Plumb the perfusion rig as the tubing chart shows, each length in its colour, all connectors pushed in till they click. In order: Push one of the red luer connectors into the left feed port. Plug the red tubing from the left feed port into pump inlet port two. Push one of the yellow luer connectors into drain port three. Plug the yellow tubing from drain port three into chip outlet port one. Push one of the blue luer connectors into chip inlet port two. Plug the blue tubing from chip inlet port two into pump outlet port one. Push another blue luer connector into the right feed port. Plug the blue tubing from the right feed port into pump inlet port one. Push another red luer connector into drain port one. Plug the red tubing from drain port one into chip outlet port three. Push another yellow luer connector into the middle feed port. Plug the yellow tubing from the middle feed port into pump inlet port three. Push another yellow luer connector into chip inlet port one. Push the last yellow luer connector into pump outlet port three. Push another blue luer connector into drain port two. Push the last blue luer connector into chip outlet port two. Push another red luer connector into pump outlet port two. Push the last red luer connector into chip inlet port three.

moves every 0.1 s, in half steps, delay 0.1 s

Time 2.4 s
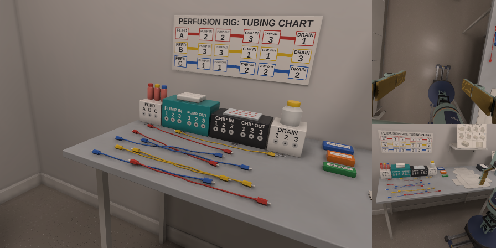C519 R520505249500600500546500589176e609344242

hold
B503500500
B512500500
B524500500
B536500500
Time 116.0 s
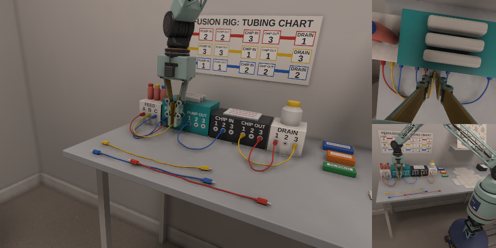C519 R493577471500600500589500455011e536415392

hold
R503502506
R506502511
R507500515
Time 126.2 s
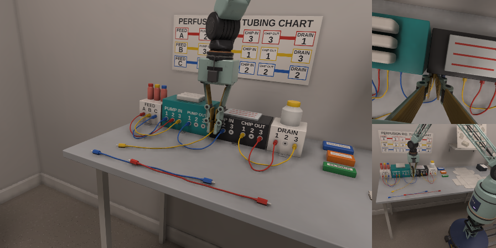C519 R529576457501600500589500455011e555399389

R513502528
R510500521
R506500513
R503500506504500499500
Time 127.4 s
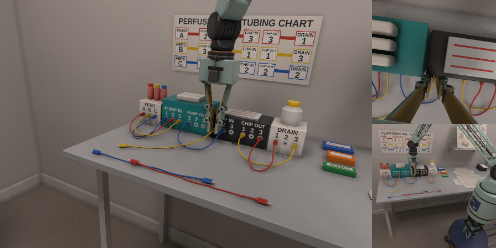C519 R530576457500600500589500455016e556399389

R498498498
R492480491
R481464483500496500500
R449466472500478500500
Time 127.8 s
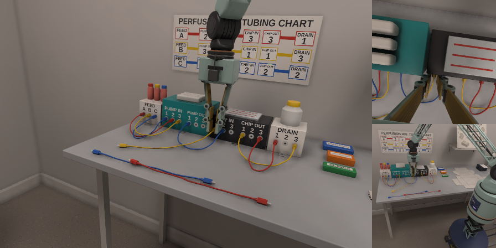C519 R530576457500600500589500455019e556398388

R415488466498454500500
R395506465498428498500
R393510470500410500500
R394510472500402502500
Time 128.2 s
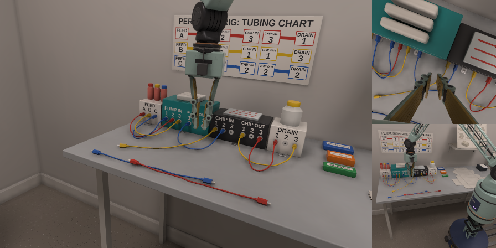C519 R514571450500600500599500483020e547396382

R397512469498398502500
R398512471500400502500
R398512471500400502500
R396510471500400502500
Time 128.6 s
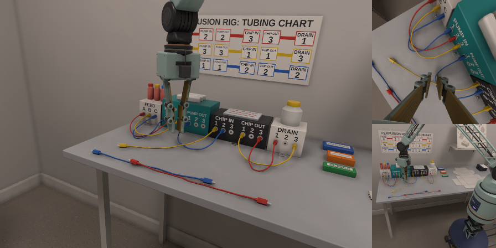C519 R493573444501600500585499552019e533400378

R398512471498402502500
R400512473498408502500
R404510472499418504500
R412510475501440504500
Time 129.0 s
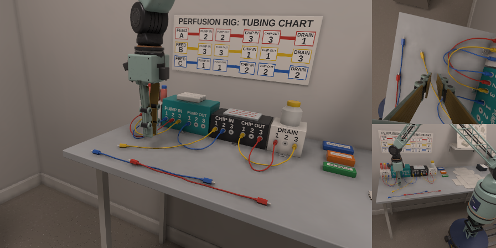C519 R472575438502600500531500595019e520405374

R423508479501462504500
R440506484501482504500
R458506489
R479502494
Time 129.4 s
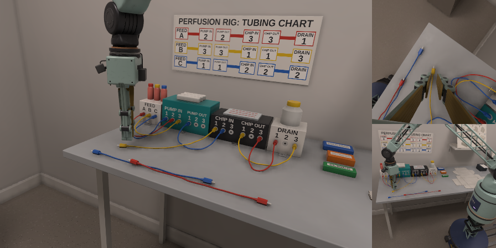C519 R455577434501600500499500600020e511410370

R494500499500500502500
hold
hold
R512516500498502502507
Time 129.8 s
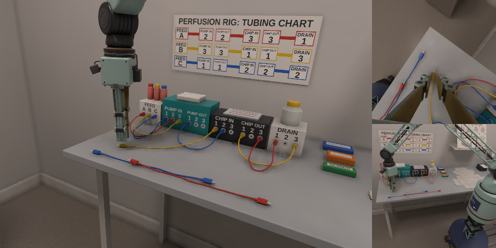C519 R453577433501600500499500600020e509411370

R520532501500504500500
R518540501
R508532499
R502518500
